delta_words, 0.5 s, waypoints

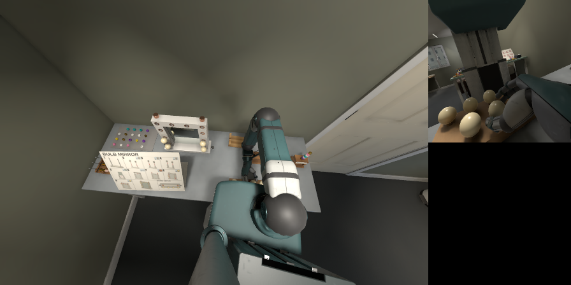R 241 894 194, 50 51 -70, -74 -17 -65, 46, tips 15 17 124, 22 77 126, 4 77 125. Base. Head 12 62. Camera 949, 0 88 47, 100 0 0

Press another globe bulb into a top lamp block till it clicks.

R down 5 away 1 tipaway 0 close 9t500505500i500494500m500495500 B500500500
